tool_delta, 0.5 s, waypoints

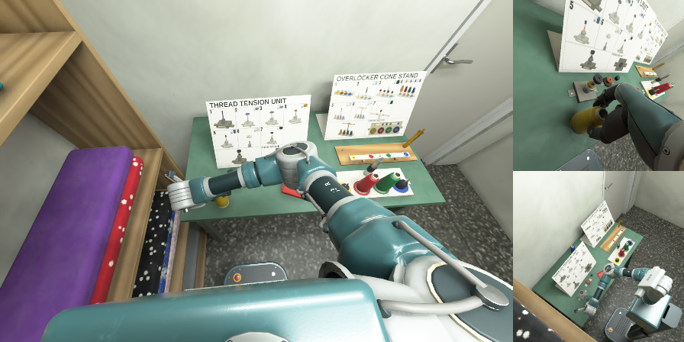R -144 668 283, 0 100 0, 65 0 76, 36, tips 15 18 125, 24 69 126, 6 70 125, -10 40 65, -21 40 58. Base. Head -5 60. Camera 758, 0 87 50, 100 0 0

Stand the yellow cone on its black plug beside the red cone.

R445560442500500513484t501513498i499493498m500494498r500500494l500500496 B500500500 E500499
